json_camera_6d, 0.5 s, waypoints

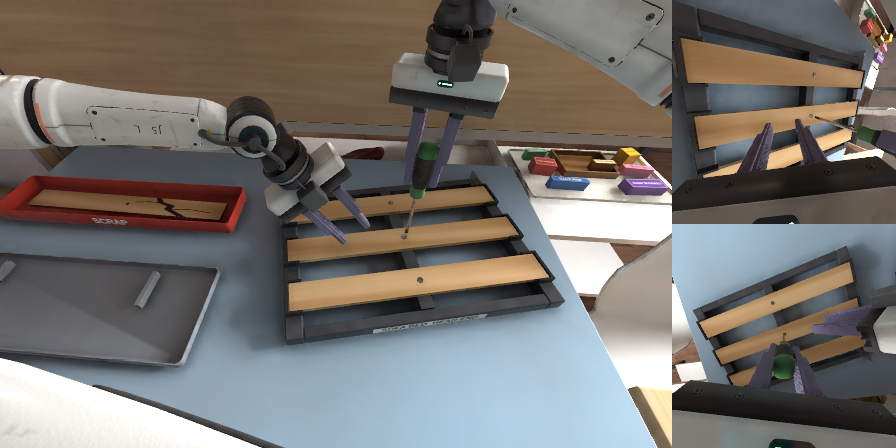R 138 -79 469, 1 67 74, -93 -26 25, 29. L 29 9 546, 52 50 69, 80 -57 -20, 41. Base. Head 16 48. Camera 496, 0 -66 -75
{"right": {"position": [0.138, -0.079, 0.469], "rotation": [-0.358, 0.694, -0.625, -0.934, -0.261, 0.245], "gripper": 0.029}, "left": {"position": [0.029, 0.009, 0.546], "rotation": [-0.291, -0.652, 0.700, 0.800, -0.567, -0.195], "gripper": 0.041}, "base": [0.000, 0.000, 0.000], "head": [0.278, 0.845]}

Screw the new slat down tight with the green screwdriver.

{"right": {"position": [0.138, -0.079, 0.468], "rotation": [0.170, 0.731, -0.661, -0.985, 0.128, -0.112], "gripper": 0.000}, "left": {"position": [0.029, 0.008, 0.546], "rotation": [-0.291, -0.652, 0.700, 0.800, -0.567, -0.196], "gripper": 0.041}, "base": [-0.001, 0.000, 0.000], "head": [0.278, 0.844]}
